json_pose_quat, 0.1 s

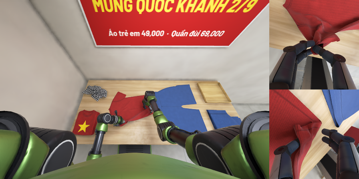R 430 -155 845, -48 -29 -82, -47 -71 53, 39, tips 0 -29 145, 12 27 147, -12 28 147. L 275 134 947, 0 0 -100, 18 -98 0, 0, tips 0 5 141, 12 -7 144, -12 -6 144. Base. Head 0 57. Camera 102 0 1788, 54 0 -84, 0 -100 0
{"right": {"position": [0.430, -0.155, 0.845], "rotation": [0.226, 0.905, -0.306, -0.191], "gripper": 0.039, "thumb": [0.000, -0.029, 0.145], "index": [0.012, 0.027, 0.147], "middle": [-0.012, 0.028, 0.147]}, "left": {"position": [0.275, 0.134, 0.947], "rotation": [0.001, 0.996, 0.092, 0.001], "gripper": 0.000, "thumb": [0.000, 0.005, 0.141], "index": [0.012, -0.007, 0.144], "middle": [-0.012, -0.006, 0.144]}, "base": [0.000, 0.000, 0.000], "head": [0.000, 1.001]}

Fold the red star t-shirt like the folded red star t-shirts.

{"right": {"position": [0.432, -0.161, 0.846], "rotation": [0.227, 0.905, -0.306, -0.190], "gripper": 0.040, "index": [0.012, 0.028, 0.147]}, "left": {"position": [0.276, 0.134, 0.947], "thumb": [0.000, -0.015, 0.128], "index": [0.012, 0.012, 0.135], "middle": [-0.012, 0.012, 0.134]}}
